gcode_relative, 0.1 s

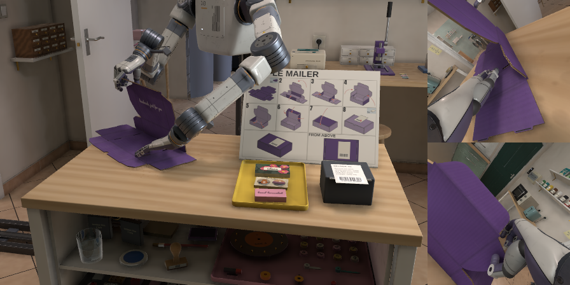R 520 7 161, 22 -3 -97, 94 26 21, 26, tips 18 19 106, 16 75 107, 6 44 75, -10 40 66, -22 39 60. L 554 308 -25, 9 -12 -99, -19 97 -14, 30, tips 55 -104 74, 27 -143 97, 4 -154 101, -18 -145 98, -39 -120 89. Base. Camera 1211 1448 541, -56 -75 -34, -80 60 -1

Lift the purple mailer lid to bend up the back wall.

T1 G91 G1 X-14.7 Y-2.6 Z0.0 A-0.1 B0.3 C1.7 S25.8
T2 G91 G1 X-0.3 Y-0.2 Z5.6 A0.0 B0.0 C0.0 S14.6
